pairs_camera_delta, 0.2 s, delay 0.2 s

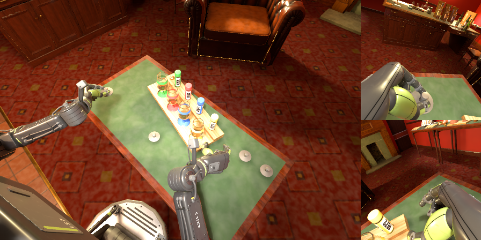R 131 96 699, 11 -35 93, 99 12 -7, 35, tips 15 12 124, 15 80 126, 6 44 74, -10 40 66, -21 39 59. L -327 -131 823, 53 -22 82, 76 56 -34, 4, tips 15 -32 124, 16 -58 126, 7 -45 64, -10 -42 57, -22 -41 52. Base. Camera 1578, 1 -53 -85

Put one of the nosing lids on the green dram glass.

R: position x=+78 y=+48 z=+4 rotation rx=+0.5 ry=+5.7 rz=+8.2 grip=-10 thumb thumb_x=+0 thumb_y=+8 thumb_z=+0 index index_x=+0 index_y=-6 index_z=+0 middle middle_x=+0 middle_y=+0 middle_z=+0 ring ring_x=+0 ring_y=+0 ring_z=-1 little little_x=+0 little_y=+0 little_z=+0 | L: position x=+81 y=-53 z=-29 rotation rx=+0.0 ry=+3.5 rz=+5.4 grip=-4 thumb thumb_x=+1 thumb_y=-10 thumb_z=-3 index index_x=+1 index_y=+10 index_z=-3 middle middle_x=+0 middle_y=+0 middle_z=-1 ring ring_x=+0 ring_y=-1 ring_z=+0 little little_x=+1 little_y=+1 little_z=+1 | base forward=+0 left=+0 turn_left=+0.0
